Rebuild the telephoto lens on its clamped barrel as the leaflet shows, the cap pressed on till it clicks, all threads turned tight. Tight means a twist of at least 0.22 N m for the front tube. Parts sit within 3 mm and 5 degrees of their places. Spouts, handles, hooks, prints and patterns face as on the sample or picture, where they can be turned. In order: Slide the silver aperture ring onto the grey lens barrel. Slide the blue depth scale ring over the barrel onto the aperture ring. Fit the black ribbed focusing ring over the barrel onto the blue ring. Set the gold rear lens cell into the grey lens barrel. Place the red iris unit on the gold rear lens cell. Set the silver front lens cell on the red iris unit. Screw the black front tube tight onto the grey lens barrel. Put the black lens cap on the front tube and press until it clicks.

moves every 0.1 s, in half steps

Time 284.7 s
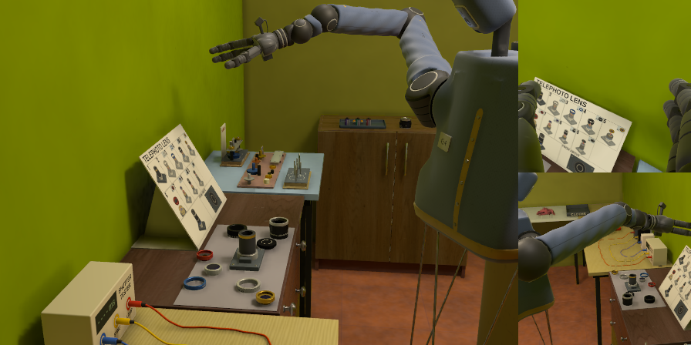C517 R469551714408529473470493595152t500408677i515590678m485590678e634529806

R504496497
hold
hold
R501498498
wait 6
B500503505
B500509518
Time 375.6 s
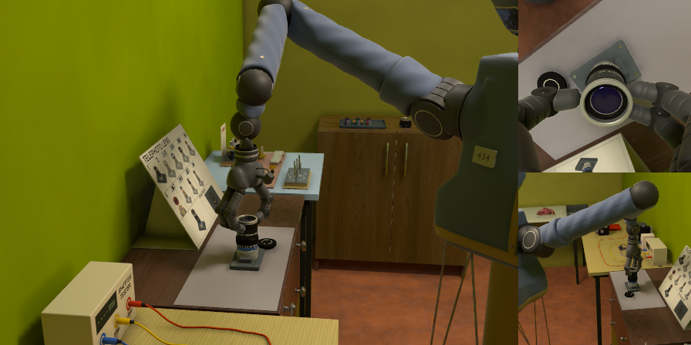C517 R489646607500600499430499428055t500461662i515537664m485538665e513514704

R503470499t500498506i500504507m500503505
R504462500500498500500t500499503i500502502
R505458503500494500500e512496512
R507462508503484499500t500501499e510498516
R509468513502474501500t500501499e513500520
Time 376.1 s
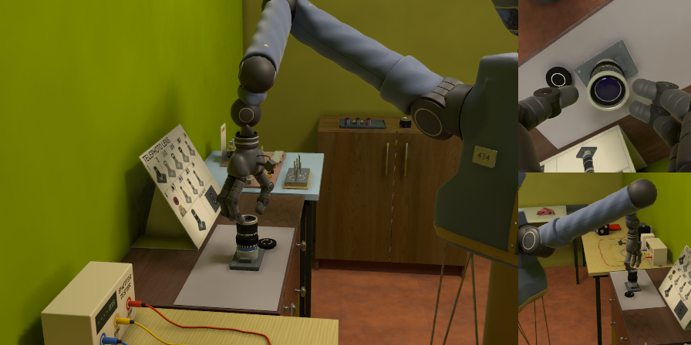C517 R490638608500600499434499425061t500458669i515541670m485542670e517511706

R512472521500468500500t500500499
R517474528500464500500t500499500
R521478535501462498500
R522482537503462499500e528494534
R520488536502464501500e533482527
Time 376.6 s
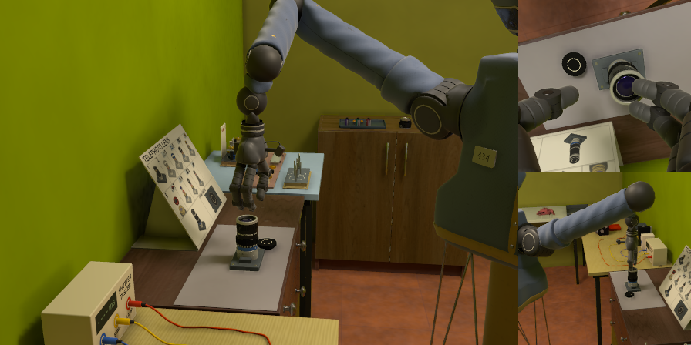C517 R494632616500600499462499408061t500458668i515541670m485542670e523511715

R520496536502464501500e528492529
R521506535500462500500e520514536
R517514533501462498500e511528537
R516522530502464501500
R516528526502464501500
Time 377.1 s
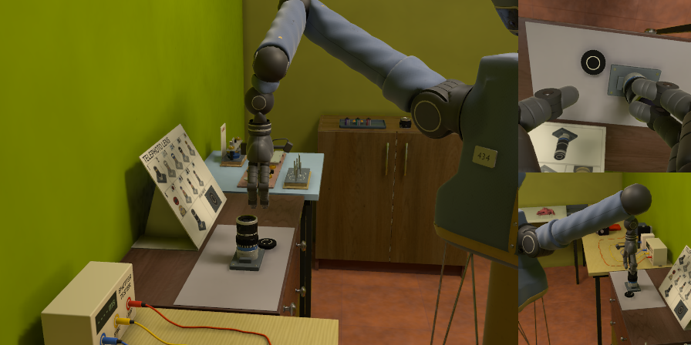C517 R498635625500600499495499400061t500458668i515541670m485542670e529514723

R514536522500462500500
R511540519500462500500
R511544514502464501500
R510544512502464501500
R507540508500462500500
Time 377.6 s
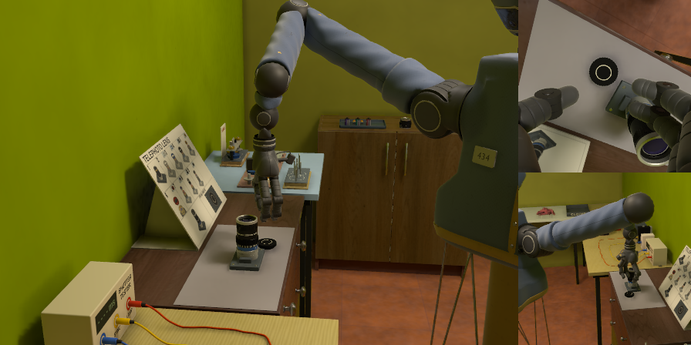C517 R501646629500600500529500404061t500458668i515541670m485542670e527521727

R505536504500462500500
R503534504500464500500
R504530502500464500500
R504524500499462502500
R504520500499462502500
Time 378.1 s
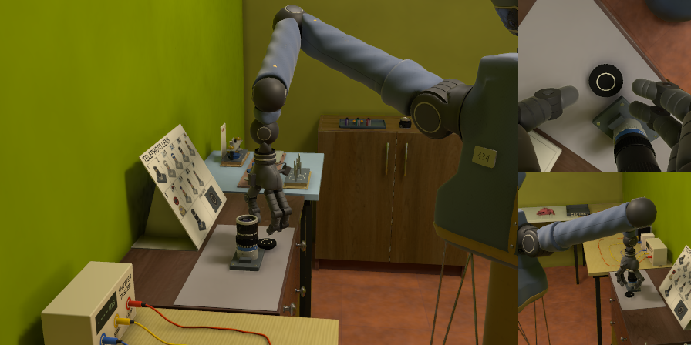C517 R501656630500600500560499420061t500458668i515541670m485542670e524525726

R503514499499464502500
R503510499500466500500
R503508499500472500500
R503506499500480500500
R503502499500490500500
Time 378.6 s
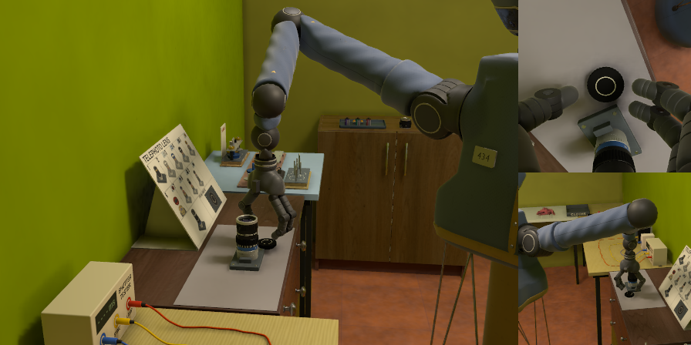C517 R501659630500600500579499439061t500458668i515541670m485542670e523527726

R503500499
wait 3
R503498499
hold
R501500498
R500502500
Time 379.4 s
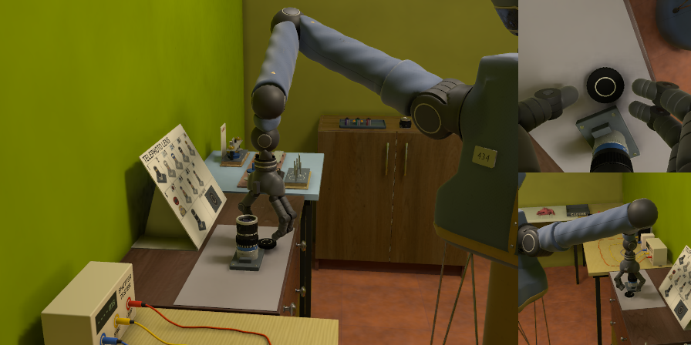C517 R501660630500600500580499440061t500458668i515541670m485542670e523527725

R502500501
hold
hold
R503506499
R503514499499500502500
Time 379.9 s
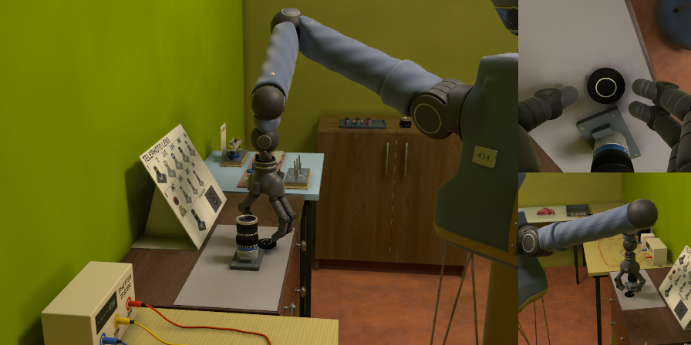C517 R501661630500600500580499440061t500458668i515541670m485542670e522527725

R503520499
R503522499t500501498i500498498m500498497
R503520499t500503500i500498500m500498500
R504516497t500501499i500497496m500497496
R504512497t500502500i500499500m500499500
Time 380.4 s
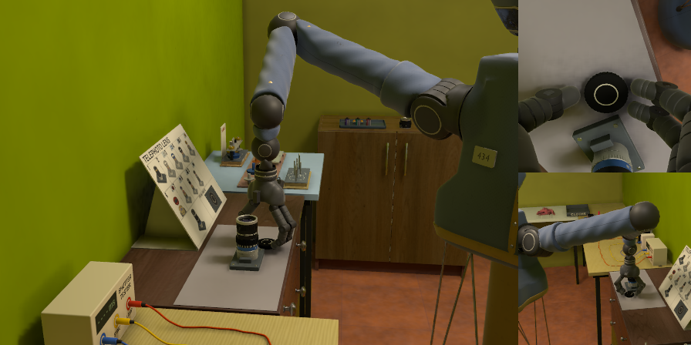C517 R501667630500600499580500440057t500460667i515539668m485539669e520530724

R503510499t500502500i500498500m500498500
R502508501t500502496i500498495m500498495
R501506498t500502497i500500499m500500499
R503506499t500501500i500499499m500499499
R503504499t500504499i500497499m500497499
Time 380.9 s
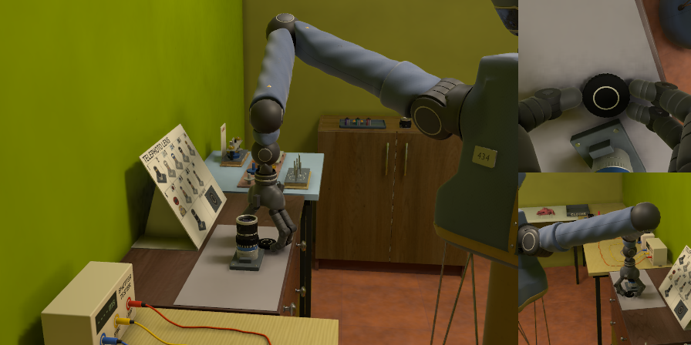C517 R501669630499600499580500440052t500463664i515537666m485537666e519531724

Rm500496498
Ri500497498
Ri500497499m500498499
Ri500497499m500498499
Rt500503499i500497498
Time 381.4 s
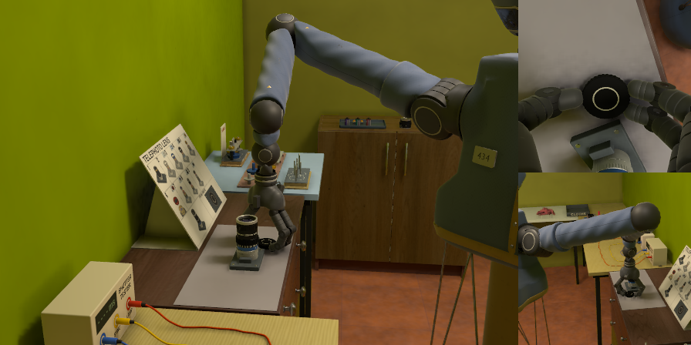C517 R501670630499600499580500440048t500464663i515534664m485534664e519531723

Rm500498499
Rt500504498i500498498m500498498
hold
Ri500497498m500498498
R503486499t500503498
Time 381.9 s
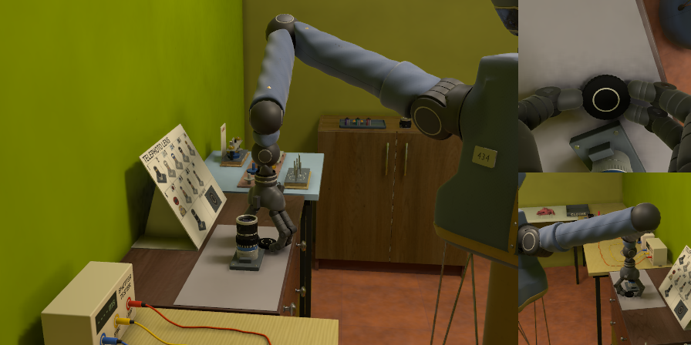C517 R501670630500600499580500440047t500465661i515534662m485534662e519532724

R503472499
R503452499i500497498
R501434498
R498416490
R494406481
